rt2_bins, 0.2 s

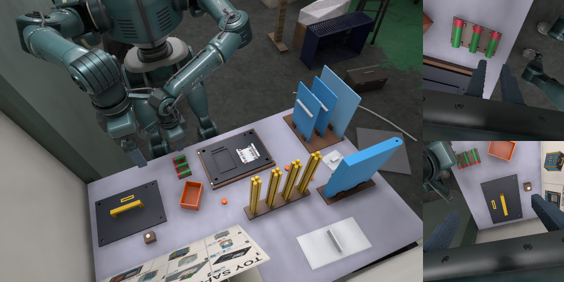R 604 -110 303, 0 0 -100, 100 0 0, 110. L 482 -26 81, -1 1 -100, -99 -14 1, 23. Base. Camera 998 -7 768, -57 11 -81, 32 94 -10

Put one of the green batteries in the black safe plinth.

0 128 128 128 128 128 128 0 133 120 113 128 128 115 203 128 128 128
